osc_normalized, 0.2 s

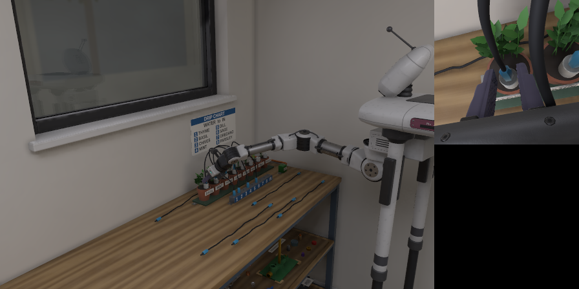R 912 379 980, 69 15 -71, 21 -98 0, 26. Base. Camera -434 1386 1660, 75 -60 -28, -63 -77 -3

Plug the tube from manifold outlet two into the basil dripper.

[-0.042, -0.013, 0.022, 0.000, 0.000, 0.000, 0.53, 0.000, 0.000, 0.000]
